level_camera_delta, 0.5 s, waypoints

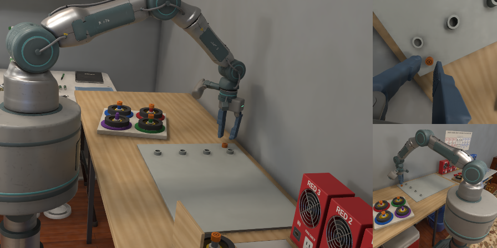R 204 621 1677, 0 100 0, -89 0 46, 31. Base. Camera 676, 4 33 94, 99 -11 0

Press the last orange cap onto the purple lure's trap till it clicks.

R502535499 B500500500
